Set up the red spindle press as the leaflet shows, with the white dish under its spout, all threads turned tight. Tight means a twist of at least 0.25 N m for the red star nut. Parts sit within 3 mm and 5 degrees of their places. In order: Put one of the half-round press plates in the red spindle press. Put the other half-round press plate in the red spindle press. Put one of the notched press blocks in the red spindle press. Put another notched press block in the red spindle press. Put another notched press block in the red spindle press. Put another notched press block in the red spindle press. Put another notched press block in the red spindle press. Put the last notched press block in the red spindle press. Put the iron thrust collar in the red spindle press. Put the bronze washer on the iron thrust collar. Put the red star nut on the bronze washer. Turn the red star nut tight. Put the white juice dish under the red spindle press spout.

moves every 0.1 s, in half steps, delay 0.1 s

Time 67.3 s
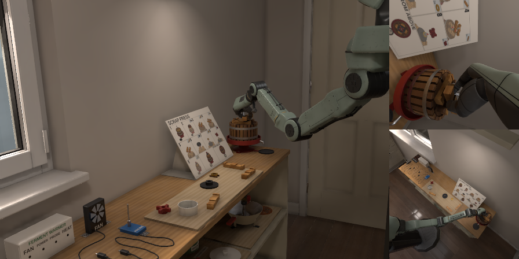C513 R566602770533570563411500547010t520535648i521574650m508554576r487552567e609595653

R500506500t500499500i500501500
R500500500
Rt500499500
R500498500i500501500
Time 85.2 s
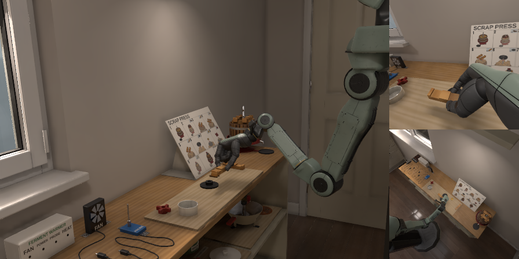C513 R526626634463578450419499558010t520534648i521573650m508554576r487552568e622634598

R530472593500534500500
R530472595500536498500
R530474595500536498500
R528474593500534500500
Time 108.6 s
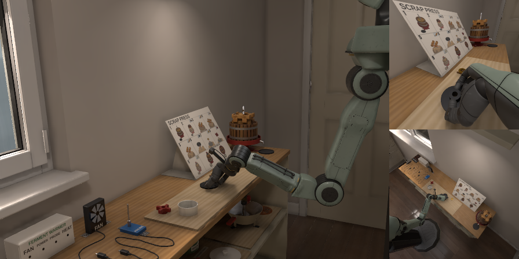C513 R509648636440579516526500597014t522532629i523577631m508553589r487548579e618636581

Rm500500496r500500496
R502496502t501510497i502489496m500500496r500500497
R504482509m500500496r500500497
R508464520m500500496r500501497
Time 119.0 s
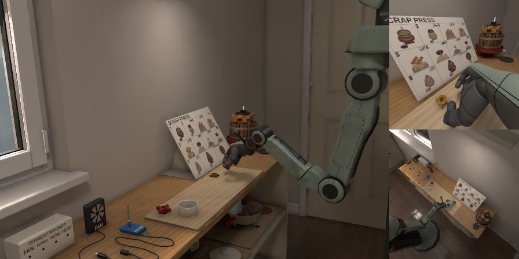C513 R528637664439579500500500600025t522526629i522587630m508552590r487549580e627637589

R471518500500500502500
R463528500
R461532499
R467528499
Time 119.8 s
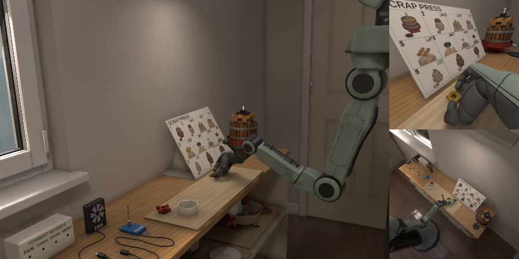C513 R516647664438579500500500600019t522530629i523583630m508552590r487549580e623636590

Rt500502500i501495500
Ri501495500
R500500500t500502500i500495500
Rt500503500i500495500
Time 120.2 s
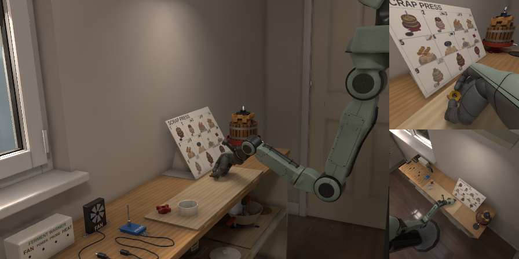C513 R516648664438579500500500600014t522532629i524578630m508552590r487549580e623636590

Rt500504500i500495500
Rt500500499i500499499
Rt500502498i501497498m500500498r500500499
Rt500505497i501495497m500499496r500500496
hold
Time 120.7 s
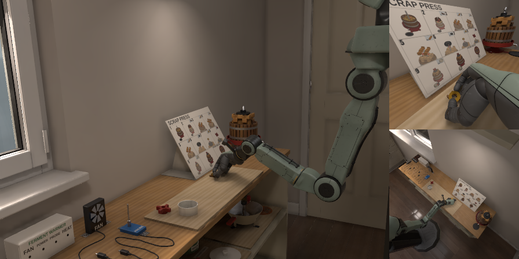C513 R516648664438579500500500600013t522533629i524576631m508552589r487549579e623636590

R502498500t500503499i500496498m500500496r500500496
R502484509t500501499i501497499m500500496r500500497
R506466520i501497499m500500496r500500497
R514450538m500500497r500501497
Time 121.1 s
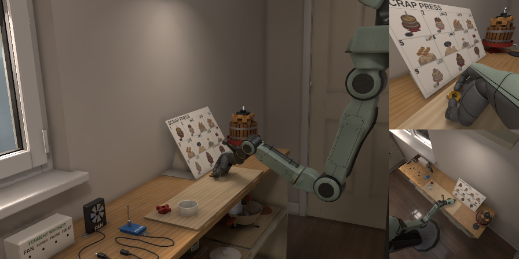C513 R517646665438579500500500600012t523534629i523577631m508552584r487549574e622636591

R524442557498500500500m500501498
R529440570498498500500
R530442576
R531444581500498500500
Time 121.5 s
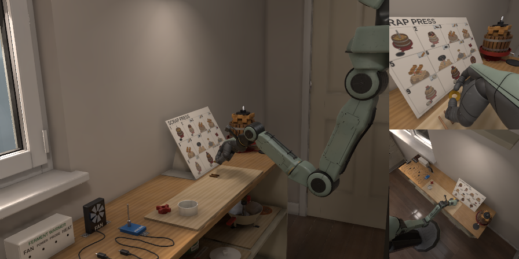C513 R522633679438579499499501600012t523534629i524577631m508553581r487550571e617632601

R533446581
R533448581502498500500
R533450581
R532450583
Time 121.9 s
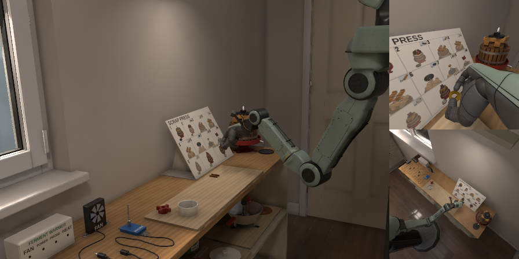C513 R528622695438579498498500600012t523534629i524577631m508553581r487550571e614628611

R532450583500498500500
R532452583
R534454584
R534456586500498500500
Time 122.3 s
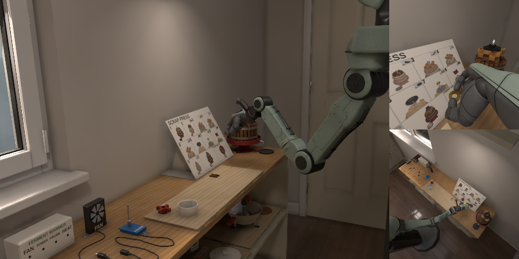C513 R536611713438579497496501600012t523534629i524577631m508553581r487550571e613620626

R534456586t500500499
R536456586t500501499i500496498
R536456586502500500500t500502499i500495498m500500499r500501499
R534458586502498500500t500503499m500501498r500501498
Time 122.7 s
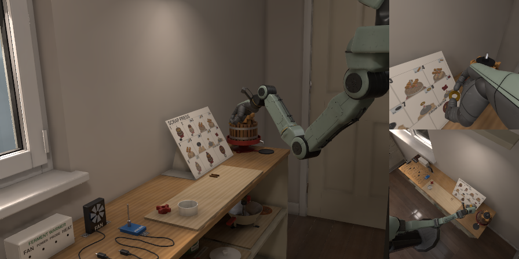C513 R543602732438579496495501600013t523533629i524577631m508553581r487550571e614609642

R534460586i501495498m500501497r500501497
R536462586t500504498i501494497m500501497
R536464586502500500500
R536466586
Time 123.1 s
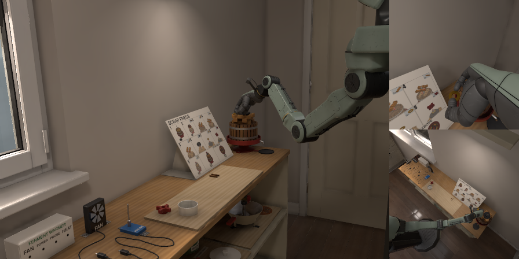C513 R552592754438578495493501600013t523533629i523577631m508554577r487551568e618591659

R534468584502500500500m500500499r500501499
R530476575
R528486568502500498500
R521494554
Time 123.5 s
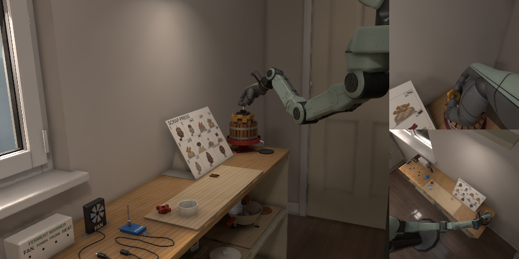C513 R559586770438578494492501600013t523533629i523576631m508554576r487552568e621577667

R516502537
R508506520
R503504507500502500500t500503498
Rt500501498i501496498
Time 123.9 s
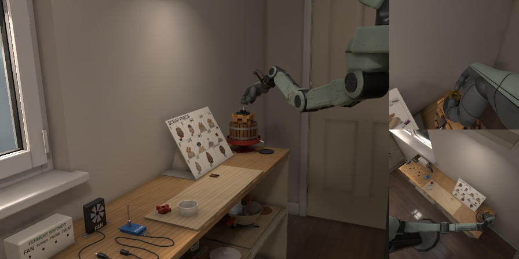C513 R563586779439579494491500600013t523533629i523576631m508554576r487552567e623567671

Rt500501499i501497499m500499502r500499502
Rm500499503r500499503
Rm500499503r500499503
Rm500500502r500499502
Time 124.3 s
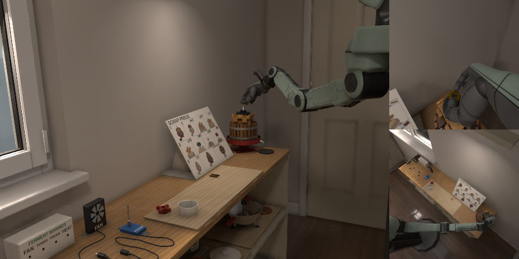C513 R563586779438579495492500600013t523533629i524576631m508553578r487551569e623567671

R500500500
hold
hold
R500500500500500498500
R500504500
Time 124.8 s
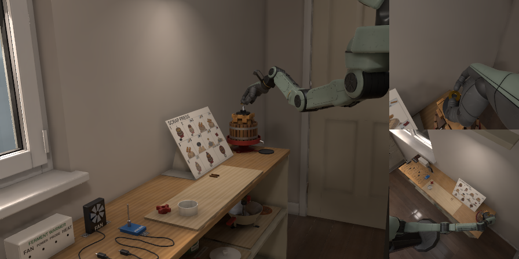C513 R563586779439579495492500600013t523533629i524576631m508553580r487550571e623567671

R498508500500500498500
R498510500
R500510500
R500512500
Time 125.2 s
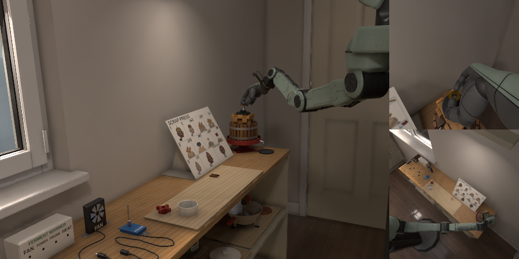C513 R563588779440580495492500600013t523533629i524576631m508553580r487550571e623567671

R500514500
R500516500
R500518500
R500518500t500501499i500498499m500500501
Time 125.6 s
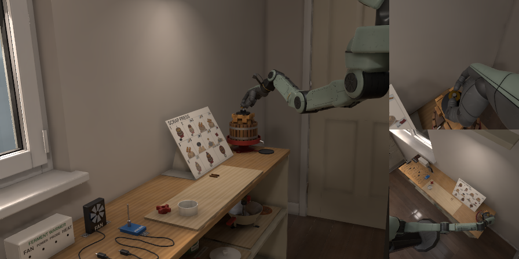C513 R563592779440580495492500600013t523533629i524576631m508553580r487550571e623569671

R500514498t500500499i500499500
R500510498t500499500i500501500m500500499
R500506500m500500499
Rt500499501i500502500
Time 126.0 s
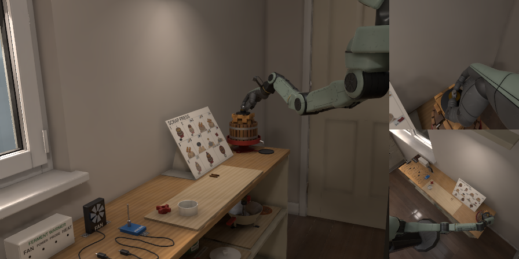C513 R563594779440580495492500600014t523532629i524577631m508553579r487550571e623570670

R500496500t500496500i499505500m500499505r500499504
R500494500i499506500m500500507r500499506
R500492500t499498500m500500507r500499506
R500490500t499500500m500500505r500499504
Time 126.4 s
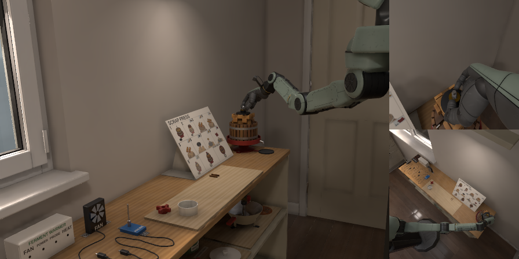C513 R563593779440580495492500600020t523529629i523583631m508553586r487549577e623570670

R500488500r500499503
R500490500m500500502r500500502
R500494498
hold
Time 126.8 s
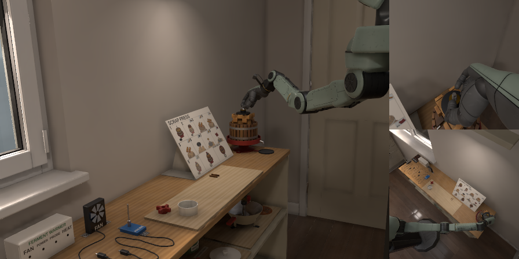C513 R563591779440580495492500600020t522529629i523583631m508552589r487548579e623569671

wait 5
Rt500500501i499501502
Rt501494509i498509511
Rt501479518i497525518
Rt502467517i498533514
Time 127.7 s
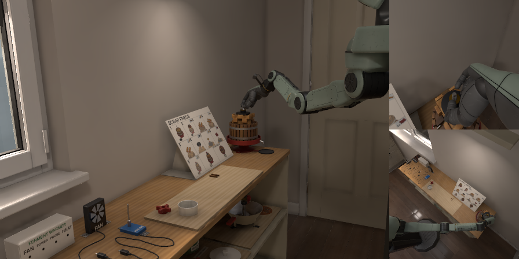C513 R563591779440580495492500600023t522528632i522587635m508552589r487548580e623569671

Rt500468509i499526506
Rt497480501
Ri500506499
Rt497496499
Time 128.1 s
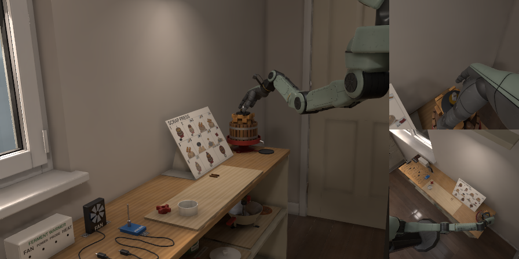C513 R563591779440580495492500600078t522490648i519622649m508552589r487548580e623569671

hold
hold
R494486488t500508501i500497501
R489474475t500512501i500494501
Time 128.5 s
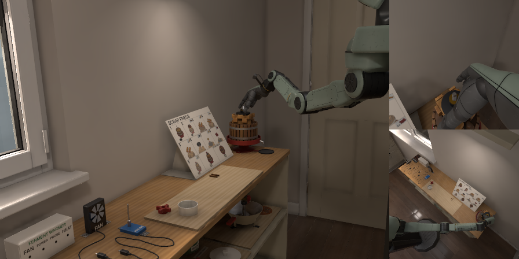C513 R563590778440580495492500600080t520489648i519624649m508552589r487548580e623570670

R480478454500498500500t500513500i500491501
R471486440t500511500i500490500
R463496428500496500500t500510500i500490500
R457504417500492500500t500511500i500490500
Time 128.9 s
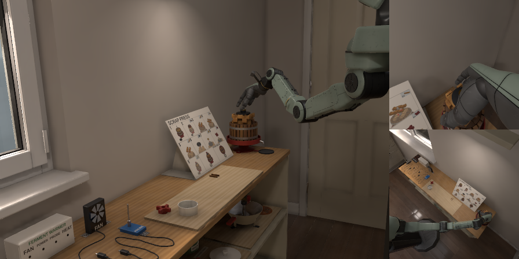C513 R558586768440580495491500600060t520504648i519612650m508552589r487548580e620578666

R451512409498484500500t500511500i500490500
R451516409498478500500t500511500i500490500
R451518409498472500500t500510500i500489500
R450520411498470500500t500509500i500489500
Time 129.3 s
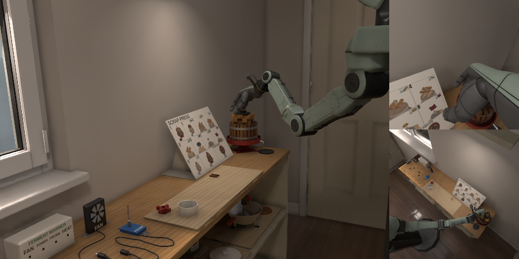C513 R546590745441580486477500597037t520519649i519598650m508552589r487548580e616593656

R450520411500470502500t500508500i500489500
R450520411500468502500t500499500i500498500
R450522411498468500500t500504499i501495499m500500498r500500498
R450522413498468500500t499500500i500498500m499500500r499500500
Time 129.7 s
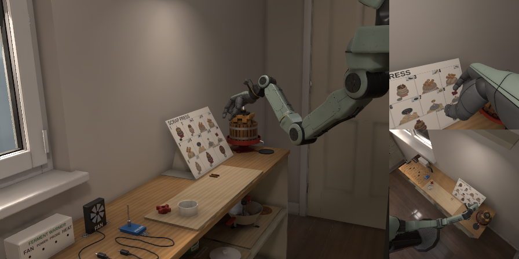C513 R536594725446580474455499590028t520524648i520589650m508553589r487549579e612600650

R450524413498468502500t500503500i500496500m500500501r500500501
R450522411500470502500m500500501r500500501
R450524411500470500500t500500501i499500500
R450524411498470500500t500501500i500499500
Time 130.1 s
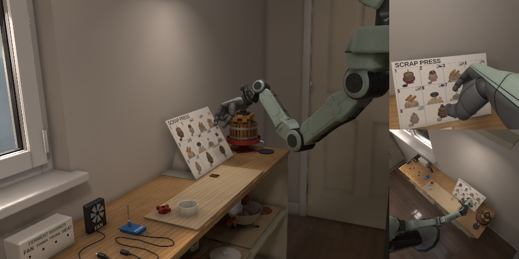C513 R525599705453580462436499577024t519526649i520586650m508552589r487549580e608605643

R450524413498470500500t500505499i500495499m500500499r500500499
R452524415500470500500t500502500i500499500m500500501r500499500
R452524413500470502500t500499500m500500501r500500501
R450524411498470502500r500500501
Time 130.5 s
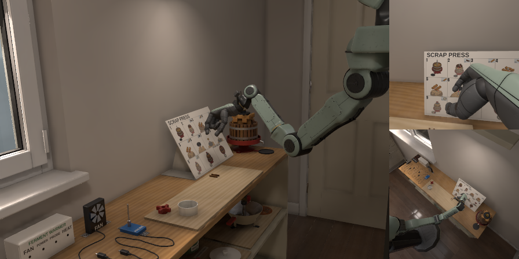C513 R516604687462580454422499563021t520528648i520584649m508552589r487548580e604607639

R450524413498470500500
R450524413500470500500
R450526413500472500500
R450524411498472500500
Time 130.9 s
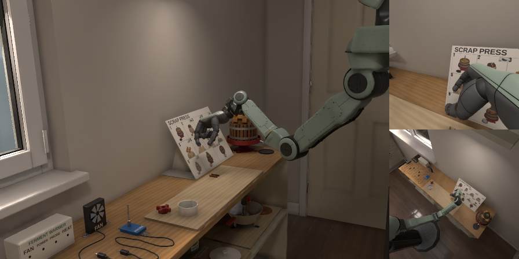C513 R504611665475580445409499541023t519526648i520586650m508552590r487548580e597609631

R450524411498470500500
R450524413500470502500
R450524413500472502500
R450524411500472500500
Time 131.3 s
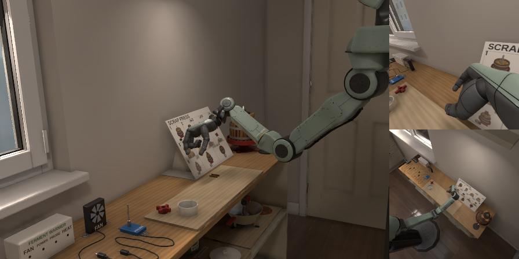C513 R494615647486579441402500522023t519526648i520586650m508552590r487548580e591608626

R450524411500470500500
R450526411498470500500
R450526411498472500500
R450524411500472502500
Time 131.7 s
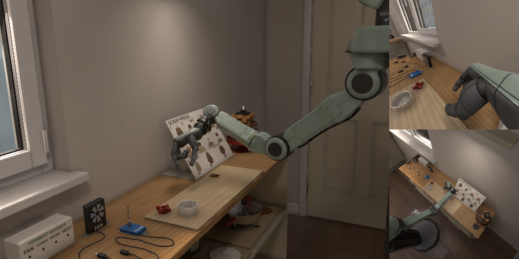C513 R482622625503579439400501496023t519526648i520586650m508552590r487548580e580603619

R450522411500472502500
R452524411500474500500
R452526411500476500500
R452526411500480500500
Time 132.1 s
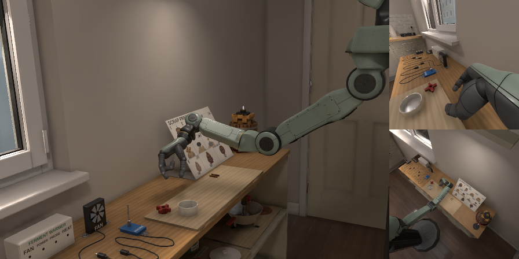C513 R473627607515579440403500477023t519526648i520586650m508552590r487548580e571597615

R456524414502488500500
R460524421502494502500
R469520438
R483514459
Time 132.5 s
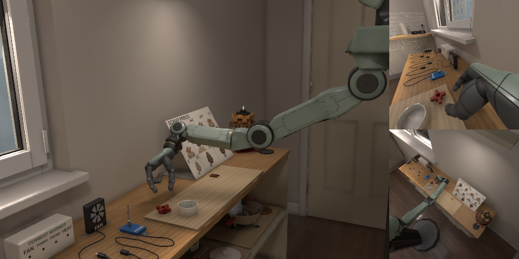C513 R464632588521579442406500467023t519526648i520586650m508552590r487548580e561588607

R492510480
R497504493500500500500
hold
hold
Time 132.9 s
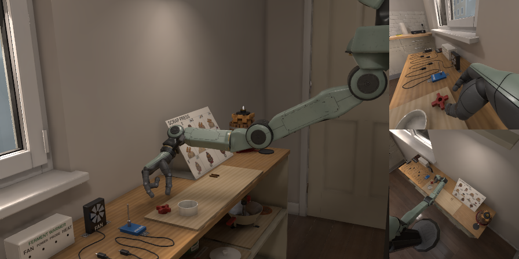C513 R463634584520579442405500467023t519526648i520586650m508552590r487548580e560587604

hold
hold
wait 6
R505506485
R511514470
